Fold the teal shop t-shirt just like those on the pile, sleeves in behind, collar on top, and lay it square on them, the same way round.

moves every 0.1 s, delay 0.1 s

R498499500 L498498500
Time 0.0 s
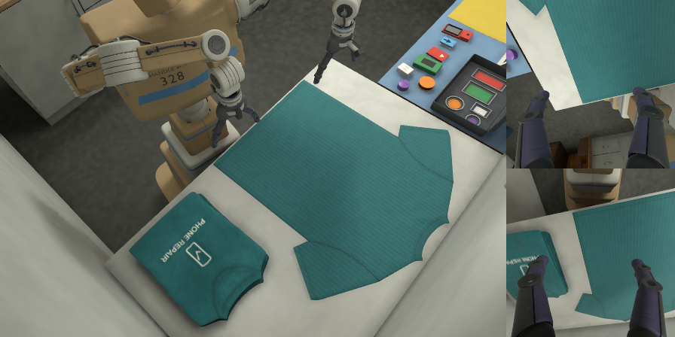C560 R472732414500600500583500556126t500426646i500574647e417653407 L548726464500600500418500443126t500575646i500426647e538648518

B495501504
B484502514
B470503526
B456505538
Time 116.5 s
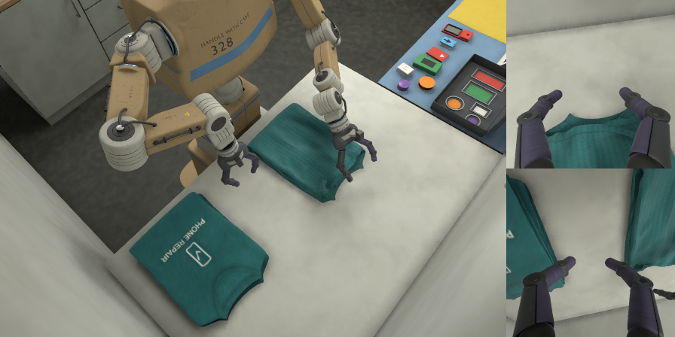C560 R476754389521598495578486561046t500469646i500531647e418671367 L565766400546570445423500436090t500553646i500447647e541726500

R502498501 L502499500
hold
hold
L500498502
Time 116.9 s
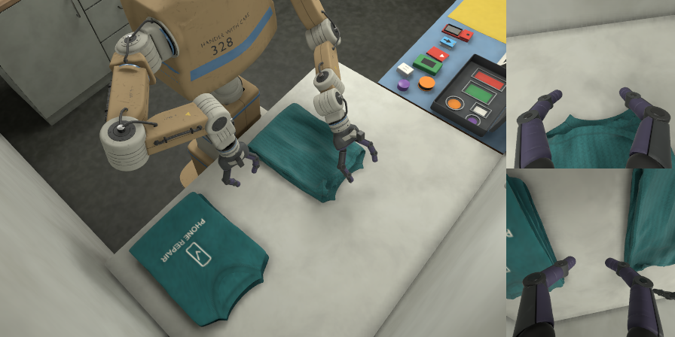C560 R477754389521598495578486561046t500469646i500531647e419670367 L566766399546570445423500436090t500553646i500447647e541726500

hold
L499498502500501499500
L496499505499504498500
L493500509499507497500
L488501515500511495500
L484501517500514494500
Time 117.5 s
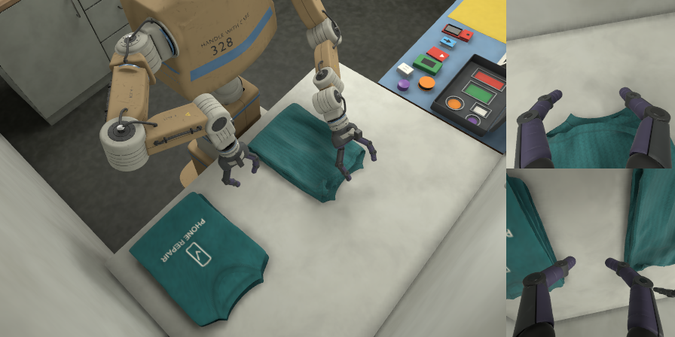C560 R477754389521598495578486561046t500469646i500531647e419670367 L564766402544568441419502442090t500553646i500447647e543729506

L483502519499516493500
L483502518499516493500e514504527
L482505519500516493500
L483508519500515494500
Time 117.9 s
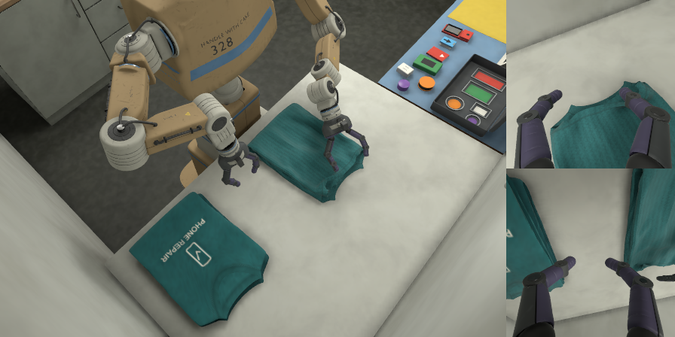C560 R477754389522598495578486561046t500469646i500531647e419670367 L556768409536563431408511462090t500553646i500447647e550731518

L486519518499509496500
L490528514499504499500
L495526505500501500500
L499518495e495501491
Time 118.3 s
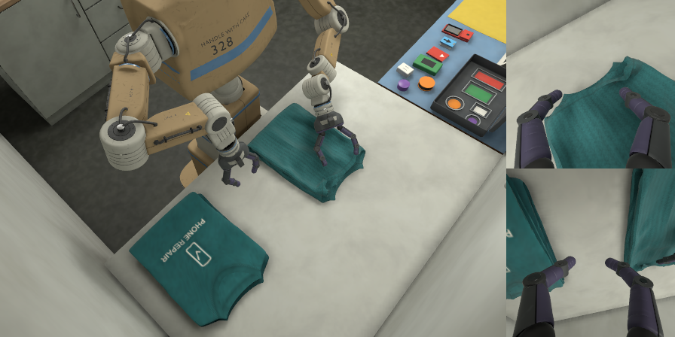C560 R477754389521598495578486561046t500469646i500531647e419670367 L551777416530561427405516473090t500553646i500447647e550734524

L499509488e495498485
L500502485e495497483
L499498485
L499498485
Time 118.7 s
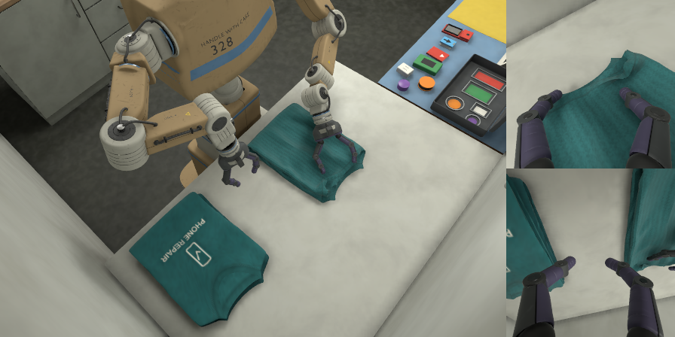C560 R477754389521598495578486561046t500469646i500531647e419670367 L551781410531561427405516473090t500553646i500447647e547733517

L499498485
L500498485
L500498485
L499499485
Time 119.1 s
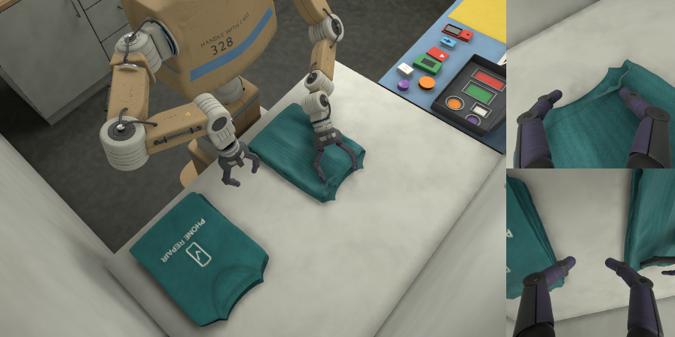C560 R477754389521598495578486561046t500469646i500531647e419670367 L550781402531561427405516473090t500553646i500447647e544731511

L499498485
L500498485
L500498485
L499498485
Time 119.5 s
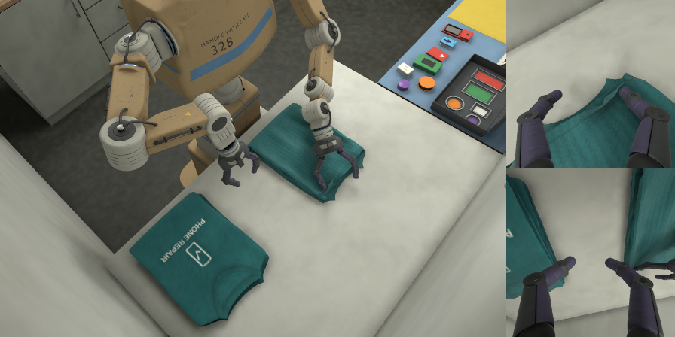C560 R477754389521598495578486561046t500469646i500531647e419670367 L550781395531561427405516473090t500553646i500447647e540729503

L499498485
L500498486
L500499486
L500498486
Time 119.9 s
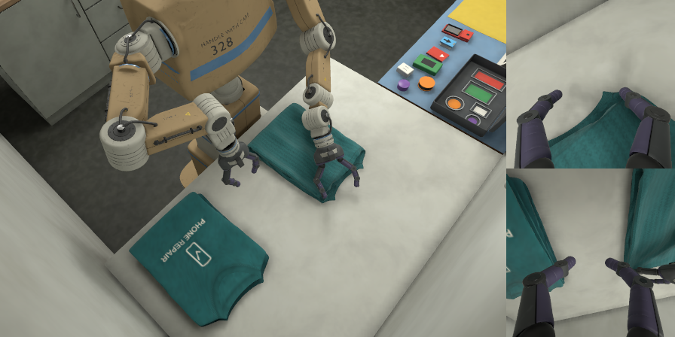C560 R477754389521598495578486561046t500469646i500531647e419670367 L550781388531561427405516473090t500553646i500447647e534725495

L499498492
hold
hold
hold
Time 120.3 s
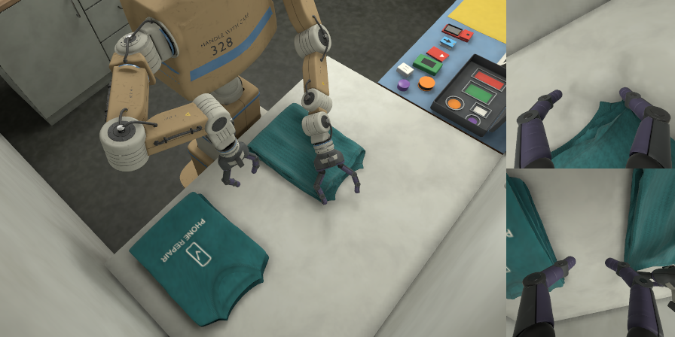C560 R477754389521598495578486561046t500469646i500531647e419670367 L549781384531561427405516473090t500553646i500447647e532723492

hold
hold
L500497502
hold
hold
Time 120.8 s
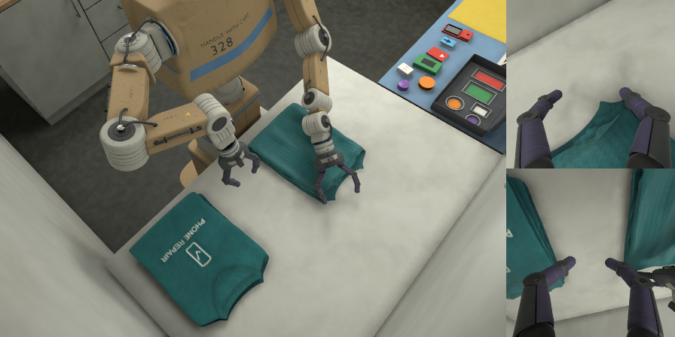C560 R477754389521598495578486561046t500469646i500531647e419670367 L550781385531561427405516473090t500553646i500447647e532723493

hold
R503499505499499499500 L503490506t500486500i500511500
R506500510499497499500 L507480511e520501513
R512501518498493498500 L513473520i500511500e529502522
R518502525497491496500 L517470527i500512500e530503527
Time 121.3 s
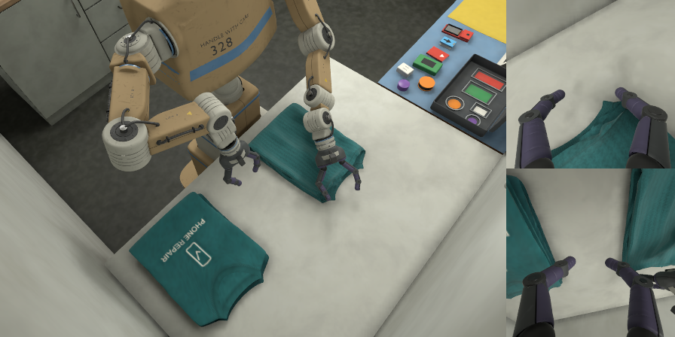C560 R479755391523597495576486563046t500469646i500531647e423671368 L552776387531561427405516473069t500541646i500456647e540725499

R523502531497489495500 L519473531500497501500i500512500e524505528
R525503534497487495500 L519480534500492502500t500496500i500505500e517506527
R525504534496487495500 L516489533500488504500t500496500i500505500
R524503533496487495500 L514495532500485505500t500495500i500503500
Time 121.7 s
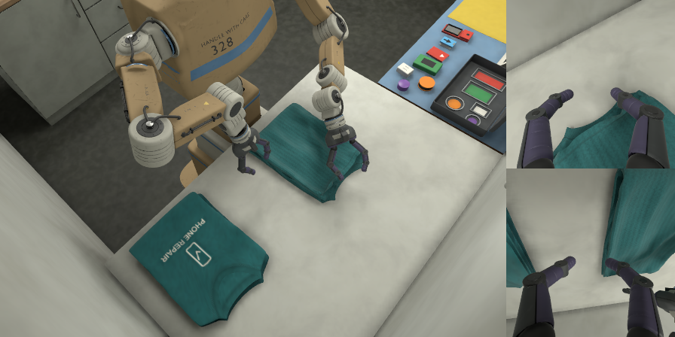C560 R490757404530595494563485577046t500469646i500531647e439673371 L560766401535562429407514466055t500538646i500466647e549728511

R524503534497487494500 L513498532500483505500t500495500
R524503534497487494500 L513499532501482505500t500498500i500503499
R524503533497488495500 L513499531501482505500t500492499i500513497
R523503531497488495500 L512499531500483504500t500498500i500504499
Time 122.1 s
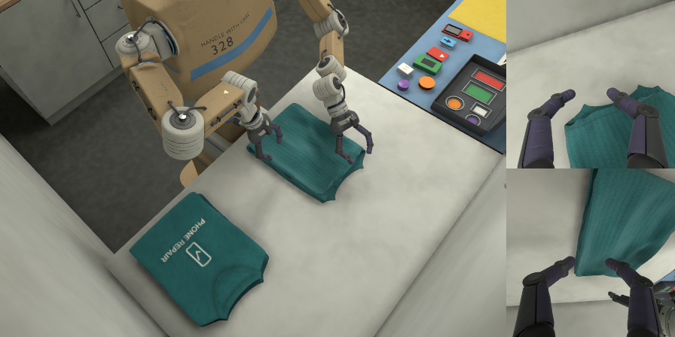C560 R502759418538592496545485588046t500469646i500531647e453676378 L567765414546565440417507444047t500533646i500469646e549731517

R523504531497488495500e524507518 L513499531500482504500i500498500
R523503531496488495500e524507520 L513499531501482505500
R523503531497488495500e520509520 L513499531501482505500i500495501
R522503530497488495500e518507518 L513498531501482505500
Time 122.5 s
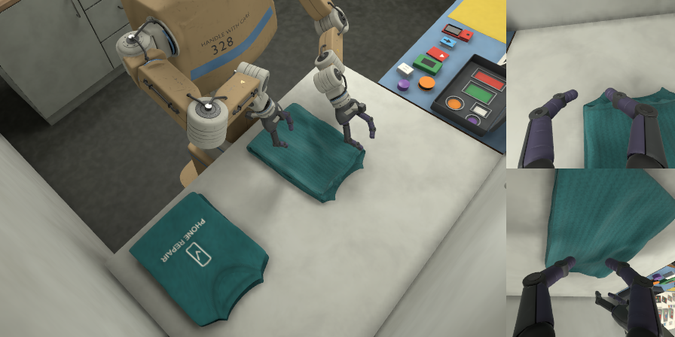C560 R513761431544590499527488595046t500469646i500531647e464679387 L574765428555569453434502425044t500531646i500470646e551732523

R521502529497489494500 L512499530501483505500
R521503528497489495500 L512499531501483505500
R521503528497489495500 L513498531501482504500
R521503528497489495500 L514499531501482504500
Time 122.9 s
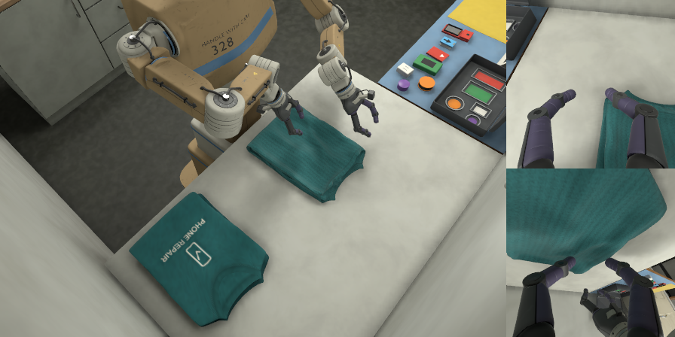C560 R524763443550587502510491599046t500469646i500531647e471683396 L580765441559574468454498411045t500531646i500469646e552733526

R520503528497489495500 L513498530500483505500
R520502527498489495500 L512498529501483505500
R520502528498488495500 L513498530501482504500
R519502526497489495500e509503518 L513498529501483504500
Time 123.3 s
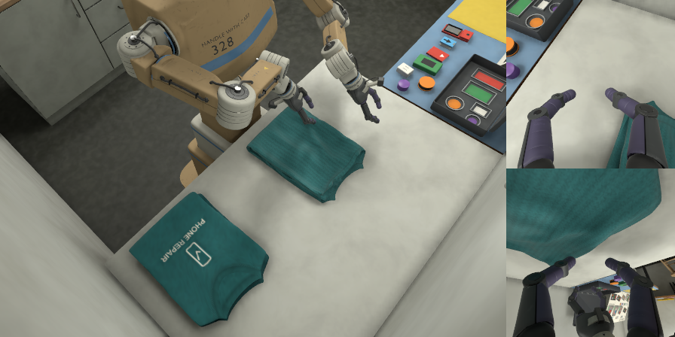C560 R534764455555583507493496600046t500469646i500531647e477686404 L587765454560579484479497402045t500531646i500469646e553733530

R516501521498491496500e507501516 L510498523501487504500
R511500515499494497500 L506498517501490503500
R505500507500497498500 L502499509
R500499502500499499500
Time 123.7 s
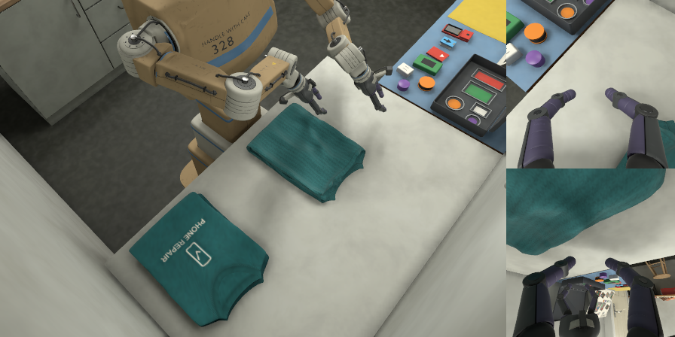C560 R541765464557581511481500598046t500469646i500531647e479687409 L591765464557582496497497400045t500531646i500469646e553733532

hold
hold
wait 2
R498499499 L498498499
R497499498 L498498498
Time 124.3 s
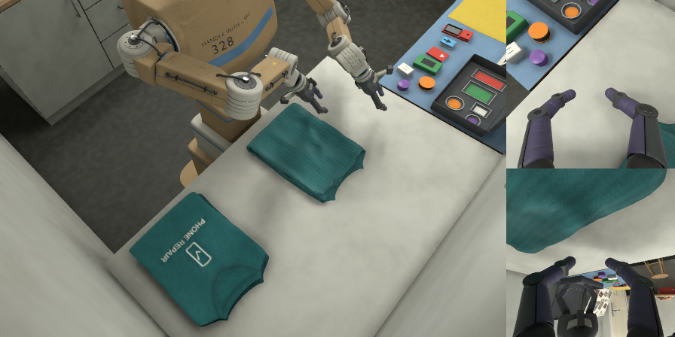C560 R541765464558581512481500598046t500469646i500531647e479687409 L592765464557582496497497400045t500531646i500469646e553733531

hold
hold
hold
B500501498
B497504491
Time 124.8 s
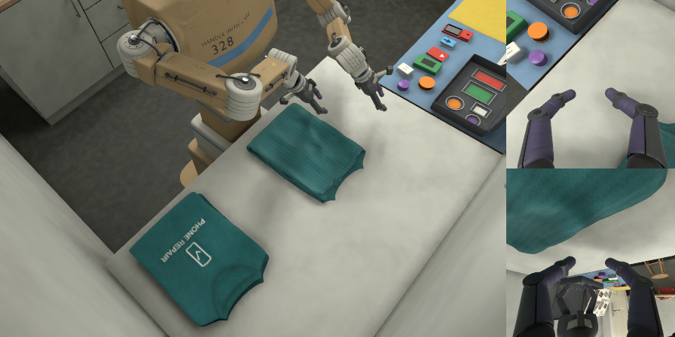C560 R541766463558581511481500598046t500469646i500531647e479687409 L591765463557582496497497400045t500531646i500469646e553733531

B492509480
L498498501 B488515468
B484520457
B480525446
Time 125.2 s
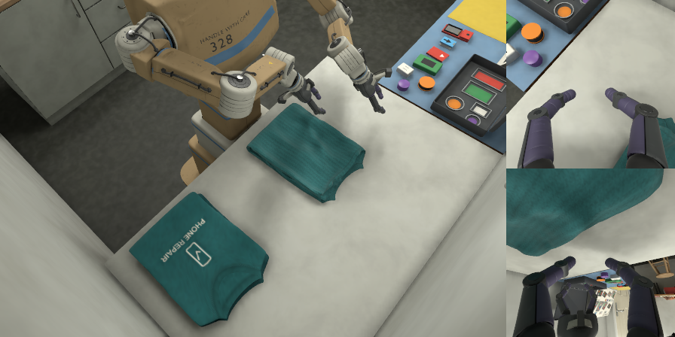C560 R538765463558581507488500599046t500469646i500531647e471687415 L589765460557582492490497401045t500531646i500469646e557733530

B477529437
B475532431
B474534428
B473536425
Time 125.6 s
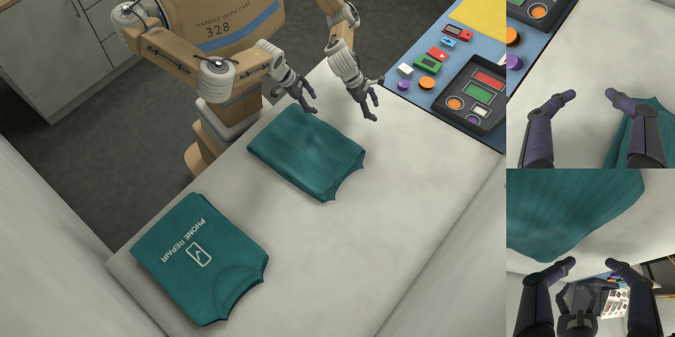C560 R532765464559581496507500600046t500469646i500531647e457687430 L581765451554582481471497404045t500531646i500469646e563733526

B473537422
B474535425
R499499499 B474534428
B475532432
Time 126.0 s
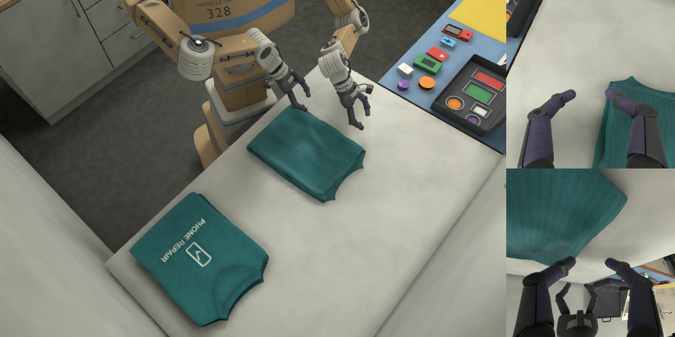C560 R526766467556581483530500595046t500469646i500531647e444687451 L571765443548582469450497414045t500531646i500469646e570733519

B478529439
B481524450
B484519459
B489514470
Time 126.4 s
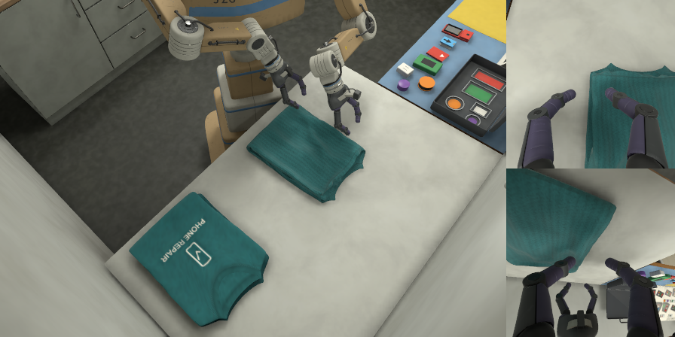C560 R522766470552581473546500589046t500469646i500531647e439687467 L561766439542582461436497424045t500531646i500469646e574733515

B494508482
hold
hold
hold
